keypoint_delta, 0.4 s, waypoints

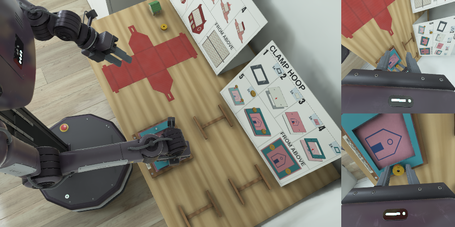R 28 1091 241, 0 100 0, 99 0 14, 37. L -134 886 512, 65 76 -8, 75 -65 -11, 39. Base. Camera 1134, 2 94 35, 100 -2 0

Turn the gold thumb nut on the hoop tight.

R500499498530501460472500543 L500500500500500500500500500 B500500500
